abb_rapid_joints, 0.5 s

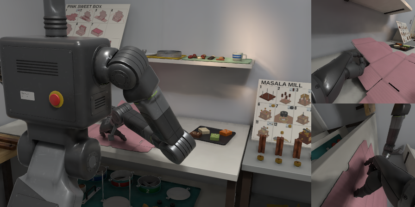R joints 27 23 -62 111 18 -51 -32, 397 44 14, 63 1 -78, 0 100 1, 64, tips 12 -8 123, 13 99 125, 6 44 74, -10 40 66, -21 39 59. L joints 40 31 -41 55 119 -44 -42, 583 162 28, 0 -72 -69, -88 32 -34, 0, tips 32 -78 94, 26 -112 121, 5 -40 64, -10 -37 59, -22 -38 54. Torso joints 372. Base. Camera -773 -611 536, 90 35 -26, 37 -93 2
T_ROB_R: MoveAbsJ [26.5,22.8,-62.4,110.5,17.6,-51.3,-32.0], vmax, fine, tool0;
T_ROB_R: g_MoveTo 63.7;
T_ROB_R: Set_thumb [12.0,-7.6,123.4];
T_ROB_R: Set_index [13.4,98.6,125.0];
T_ROB_R: Set_middle [6.1,43.7,74.1];
T_ROB_R: Set_ring [-9.5,40.4,65.7];
T_ROB_R: Set_little [-21.5,39.4,59.4];
T_ROB_L: MoveAbsJ [39.8,31.2,-41.3,55.5,119.2,-44.2,-42.3], vmax, fine, tool0;
T_ROB_L: g_MoveTo 0.0;
T_ROB_L: Set_thumb [32.5,-77.8,94.1];
T_ROB_L: Set_index [26.0,-111.6,121.1];
T_ROB_L: Set_middle [5.2,-39.9,64.1];
T_ROB_L: Set_ring [-9.9,-37.2,59.3];
T_ROB_L: Set_little [-22.0,-37.7,54.4];
Set_torso [372.1];
Set_base [0.0,0.0,0.0];

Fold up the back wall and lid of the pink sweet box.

T_ROB_R: MoveAbsJ [26.6,23.0,-62.9,109.1,18.6,-50.4,-32.5], vmax, fine, tool0;
T_ROB_R: g_MoveTo 48.4;
T_ROB_R: Set_thumb [23.6,1.9,125.4];
T_ROB_R: Set_index [20.0,97.5,126.1];
T_ROB_R: Set_middle [6.1,43.7,74.2];
T_ROB_R: Set_ring [-9.6,40.3,65.0];
T_ROB_R: Set_little [-21.1,39.4,58.6];
T_ROB_L: MoveAbsJ [40.1,30.9,-35.5,53.6,122.9,-59.2,-62.3], vmax, fine, tool0;
T_ROB_L: g_MoveTo 0.5;
T_ROB_L: Set_thumb [32.5,-77.7,94.1];
T_ROB_L: Set_index [31.1,-108.9,121.5];
T_ROB_L: Set_middle [5.2,-39.9,64.0];
T_ROB_L: Set_ring [-9.9,-37.2,59.5];
T_ROB_L: Set_little [-21.9,-37.8,54.4];
Set_base [-0.1,-0.1,0.0];
